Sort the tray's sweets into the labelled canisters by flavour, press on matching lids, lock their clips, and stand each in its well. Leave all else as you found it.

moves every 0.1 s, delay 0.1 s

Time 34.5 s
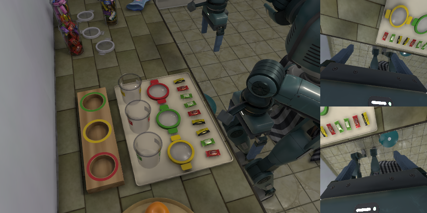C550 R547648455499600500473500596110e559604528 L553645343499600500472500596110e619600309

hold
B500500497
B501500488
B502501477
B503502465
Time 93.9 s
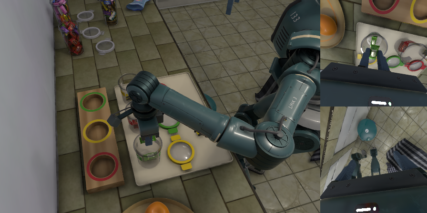C550 R581648517499600501548500588110e640604561 L491665352501600499475501597022e558620321

L500544500
L500536500501500501500
L500524500
L500512500
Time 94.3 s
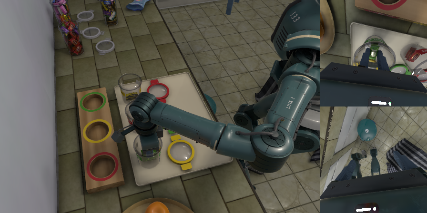C550 R581648517499600501548500588110e640604561 L490682352500600500475500597022e558621321

L500504500
hold
hold
L500500500500500500510
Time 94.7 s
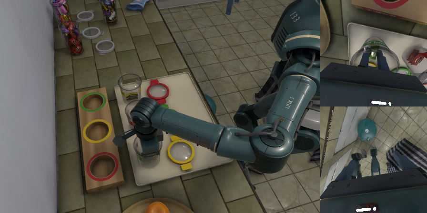C550 R581648517499600501548500588110e640604561 L490684352500600500475500597022e558621321

L500500500500500500509
hold
hold
L500497500
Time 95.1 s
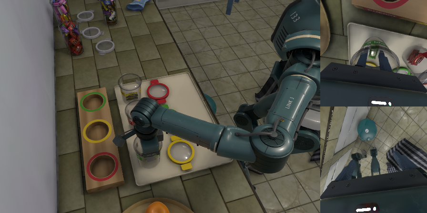C550 R581648517499600501548500588110e640604561 L490684352500600500475500597031e558621321

L500485500
L500471501
L501458501
L505452503
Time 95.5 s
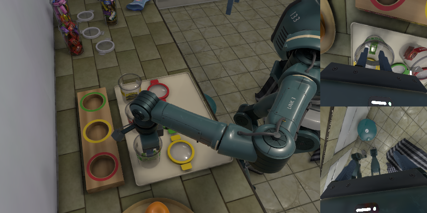C550 R581648517499600501548500588110e640604561 L491672353500600500476500597031e559621321

L520462511500499500500
L535478520499497499500
L544495524499497499500
L546508526500497500500
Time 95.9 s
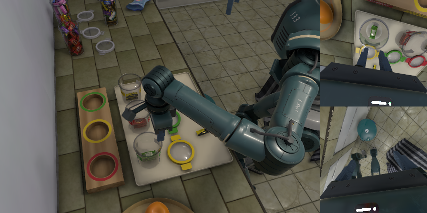C550 R581648517499600501548500588110e640604561 L504661360500600499473501596031e564620318

L545518525501496500500e519505490
Re499502500 L543526524501496499500e517506492
L541532523500497499500
L538535522500497499500
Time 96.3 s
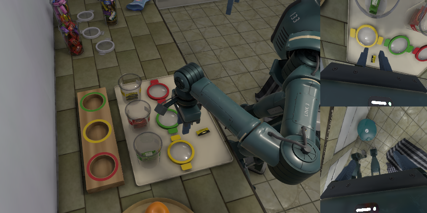C550 R581648517499600501548500588110e640604561 L522671370499600499468500595031e571622314

L536535520501497499500
L533531518501497500500
L526523514
L517516509
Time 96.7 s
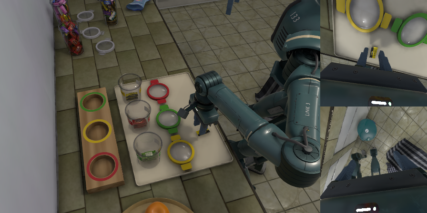C550 R581648517499600501548500588110e640604561 L536685378499600499464500593031e573622314

L508508505
hold
L500500500
hold
L500500500500499500500
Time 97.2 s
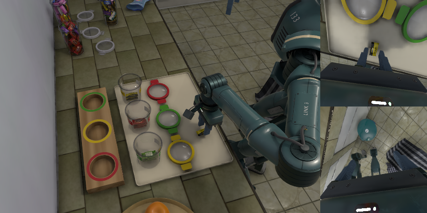C550 R581648517499600501548500588110e640604561 L538687379500600500464500593031e573622314

L500500500
L500503500500499500504
L500508499500496500500
L501511499500495499500
